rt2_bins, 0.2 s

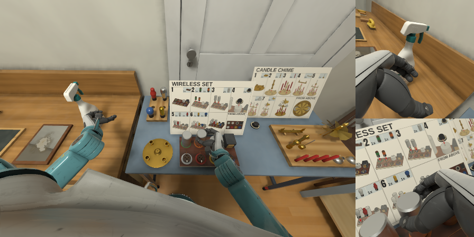R 429 -10 109, 38 72 -58, 89 -45 1, 41, tips 16 19 124, 21 75 125, 4 76 125. L 370 440 181, 85 0 -52, 1 -100 1, 60, tips 15 -9 124, 21 -85 126, 4 -84 126. Base. Camera 122 21 626, 58 17 -80, 28 -96 0

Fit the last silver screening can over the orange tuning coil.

0 128 128 127 128 128 128 186 128 128 128 128 128 128 128 128 128 128 128 128 128 128 128 95 128 128 128 128 128 128 128 128 128 128 128 128
